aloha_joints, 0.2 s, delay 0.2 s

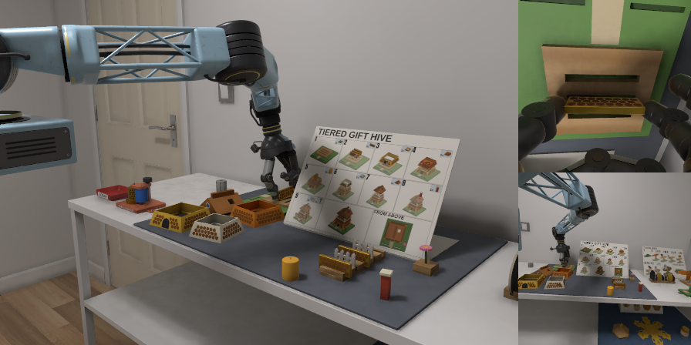R joints 28 87 69 69 88 -73 -136, 922 -4 63, 11 -17 -98, 99 -2 12, 74, tips 0 -50 176, 30 71 178, 0 48 179, -30 -25 119. Torso joints 661. Camera -246 -942 443, 73 65 -22, 66 -75 -2
[0.488, 1.519, 1.204, 1.204, 1.542, -1.274, -2.374, 0.49, 0.000, -0.050, 0.176, 0.030, 0.071, 0.178, 0.000, 0.048, 0.179, -0.030, -0.025, 0.119, 0.661]

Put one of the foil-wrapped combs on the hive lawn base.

[0.517, 1.532, 1.228, 1.210, 1.567, -1.252, -2.400, 0.39, 0.000, -0.035, 0.174, 0.030, 0.071, 0.178, 0.000, 0.028, 0.177, -0.030, -0.025, 0.120, 0.661]
